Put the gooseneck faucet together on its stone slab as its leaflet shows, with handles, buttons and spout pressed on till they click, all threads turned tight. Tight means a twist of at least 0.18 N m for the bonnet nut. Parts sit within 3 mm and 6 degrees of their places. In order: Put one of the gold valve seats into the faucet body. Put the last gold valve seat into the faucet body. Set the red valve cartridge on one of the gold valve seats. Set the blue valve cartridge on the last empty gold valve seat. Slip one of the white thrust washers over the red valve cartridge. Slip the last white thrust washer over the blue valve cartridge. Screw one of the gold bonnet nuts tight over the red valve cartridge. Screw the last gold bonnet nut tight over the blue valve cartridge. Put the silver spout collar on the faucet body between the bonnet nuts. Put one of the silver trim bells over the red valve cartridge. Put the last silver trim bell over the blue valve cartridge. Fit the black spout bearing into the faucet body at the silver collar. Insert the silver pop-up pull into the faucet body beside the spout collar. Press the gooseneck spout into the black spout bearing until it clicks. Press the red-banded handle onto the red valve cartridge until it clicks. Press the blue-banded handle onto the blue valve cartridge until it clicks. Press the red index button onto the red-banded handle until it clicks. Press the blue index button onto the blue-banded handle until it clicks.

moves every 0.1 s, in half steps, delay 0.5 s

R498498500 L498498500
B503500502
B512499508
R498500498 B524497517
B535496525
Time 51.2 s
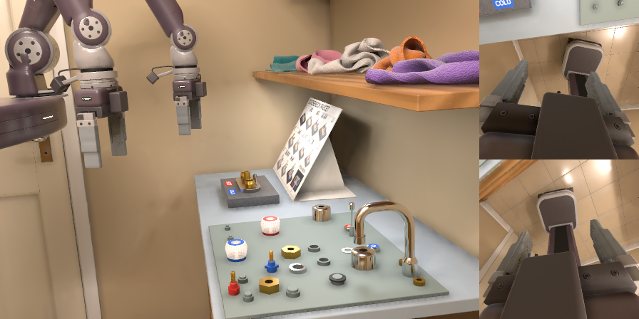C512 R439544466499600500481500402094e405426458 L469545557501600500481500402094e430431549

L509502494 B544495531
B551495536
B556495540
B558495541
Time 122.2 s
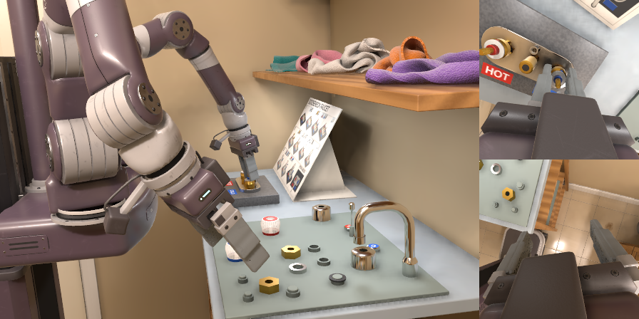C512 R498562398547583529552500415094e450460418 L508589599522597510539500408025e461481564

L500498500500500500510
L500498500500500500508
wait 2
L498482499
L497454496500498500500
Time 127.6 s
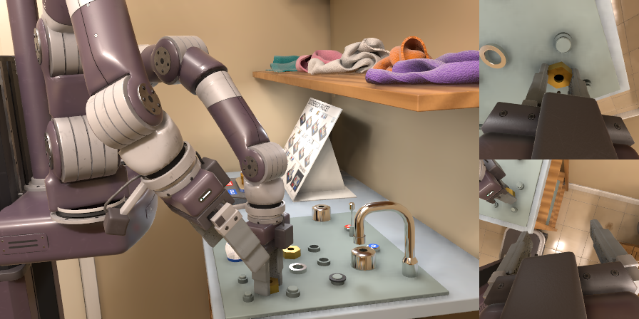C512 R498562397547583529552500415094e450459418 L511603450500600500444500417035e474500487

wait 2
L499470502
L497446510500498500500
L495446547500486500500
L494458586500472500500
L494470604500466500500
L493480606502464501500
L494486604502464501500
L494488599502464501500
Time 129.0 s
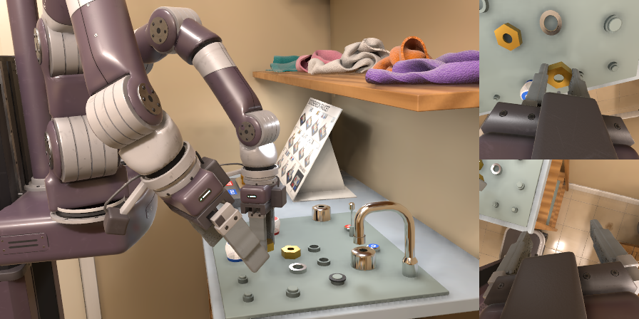C512 R498562398547583529552500415094e450460418 L509590474501600499469499405035e470482505

L492490585502464501500
L496490582503464499500
L497492581503464499500
L495492580502464501500
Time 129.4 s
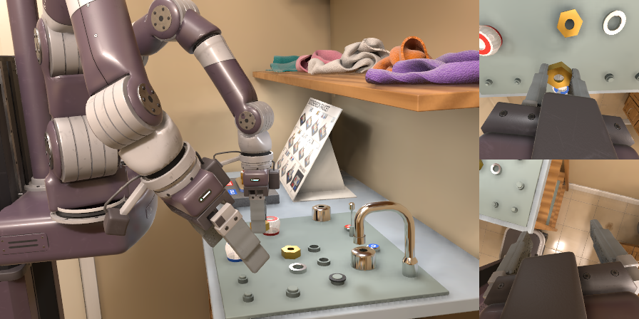C512 R498562397547583529552500415094e450460418 L509588492500600499492499400035e469478513

L494492577502464501500
L495492575502464501500
L495492575502464501500
L496492576502462501500
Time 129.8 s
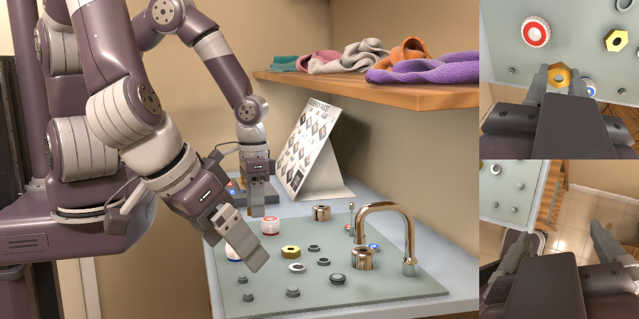C512 R498562397547583529552500415094e450460418 L508586512501600499523499403035e466474525

L497490574503464499500
L496490573503464499500
L495492575500464500500
L495492575500464500500
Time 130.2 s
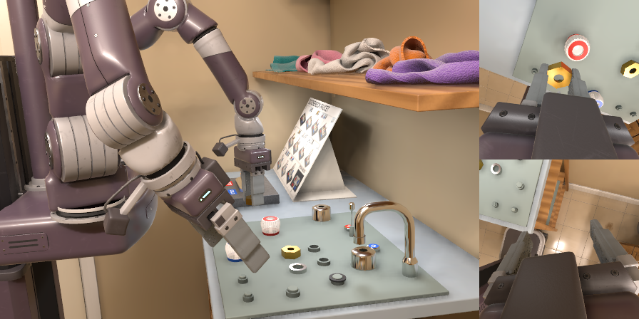C512 R498562397547583529552500415094e450460418 L507585529500600499548499412035e465472533

L496492576502464501500
L496492576502462501500
L496492576502462501500
L497492581502464501500
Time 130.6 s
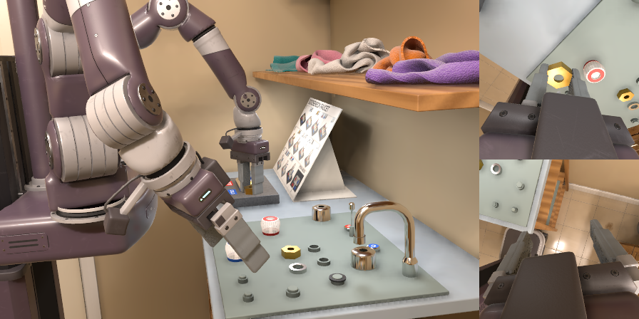C512 R498562397547583529552500415094e450460418 L506583544501600499570499429035e463471541

L497490581502464501500
L496490582502464501500
L496490587503464499500
L495490589503464499500
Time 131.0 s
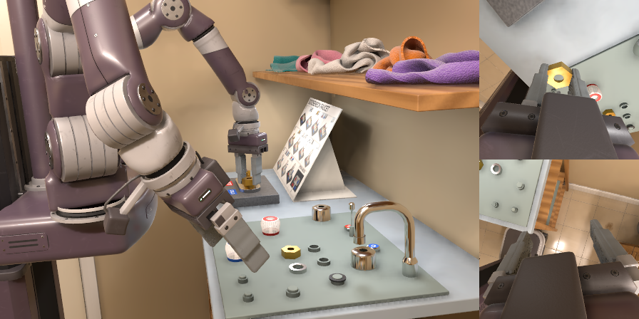C512 R498562398547583529552500415094e450460418 L505581561500600499587499451035e463471548

L494490590502464501500
L497490594502462501500
L497492598502462501500
L495492602502464501500
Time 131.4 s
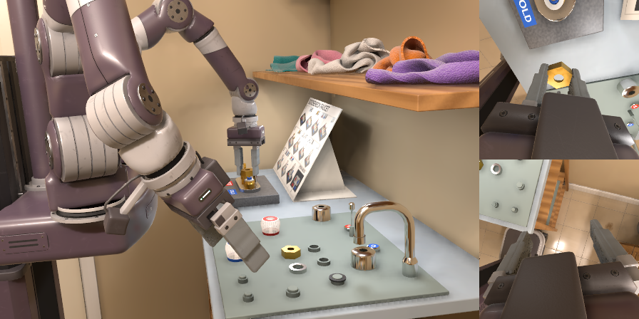C512 R498562398547583529552500415094e450460418 L504579576500600499596500473035e463472554

L494496604503466499500
L494502599503468499500
L496514573503476499500
L497524543502484501500
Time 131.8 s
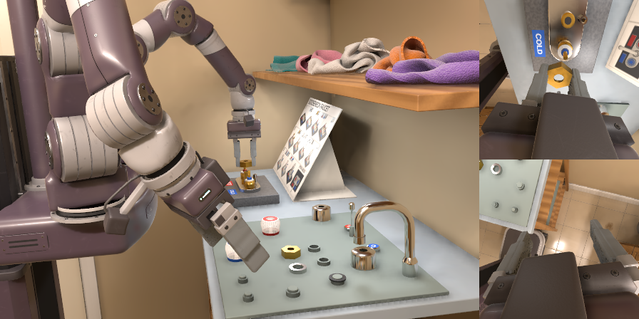C512 R498562398547583529552500415094e450460418 L504577595500600499600500500035e463474564

L498518519
L498504504501498498500
L498498499
hold
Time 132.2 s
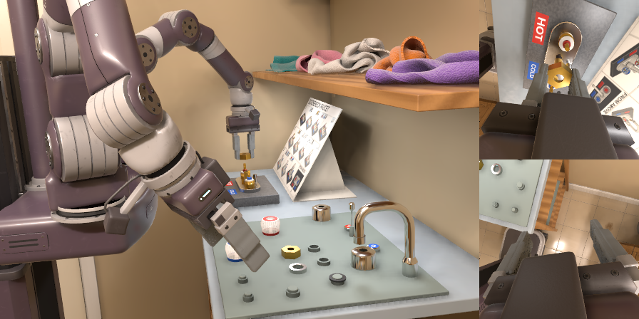C512 R498562398547583529552500415094e450460418 L502577619500600499596500528035e464482578

hold
hold
hold
L499498497
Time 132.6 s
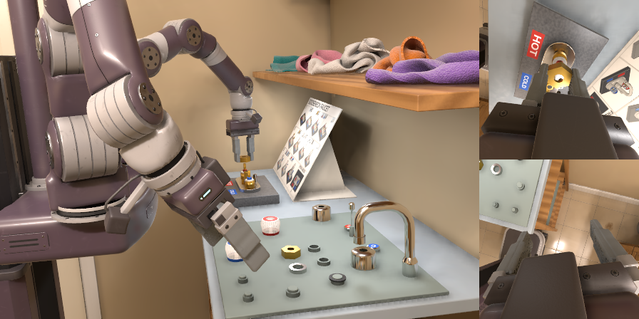C512 R498562398547583529552500415094e450460418 L502580623500600500595500533035e465484579

hold
hold
hold
L501500498
L501506498502500501500
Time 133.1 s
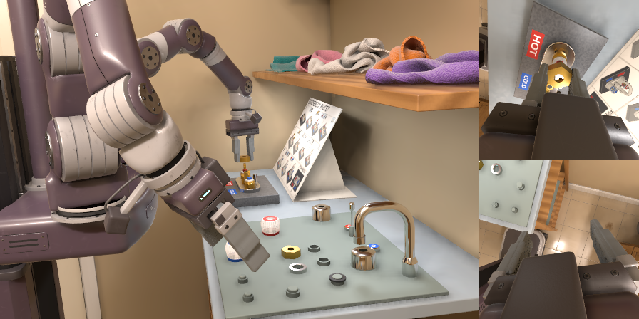C512 R498562398547583529552500415094e450460418 L502580623501600500595499533035e465484579

L501518498507500503500
L500528496513500504500
L500530496515500505500
L499524497513500504500
L499516497508500502500
L498508499
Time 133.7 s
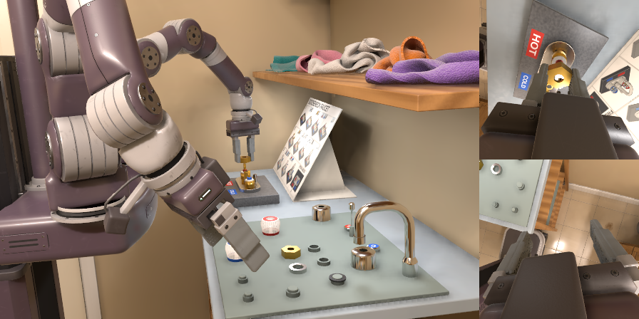C512 R498562398547583529552500415094e450460418 L503581623500600501595500533035e465485579

L498504499
hold
L496500500
L493498501
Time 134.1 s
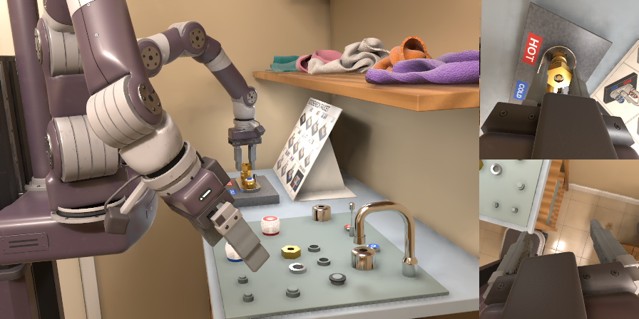C512 R498562398547583529552500415094e450460418 L503587622496599510594500533035e468487578

L498498504
L505498504
L501500503
L493500501
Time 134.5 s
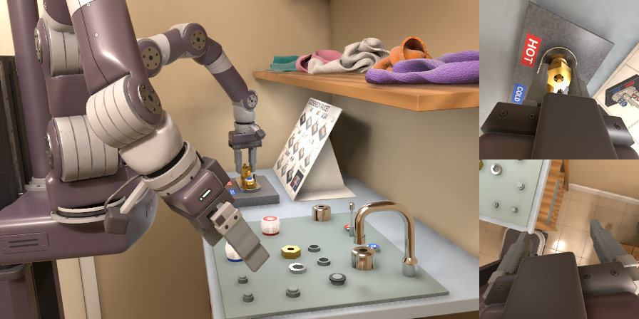C512 R498562398547583529552500415094e450460418 L503589622497599511594500533035e468487578

L495500502495500497500
L499500502488500497500
L500500500485500495500
L500502500485500495500
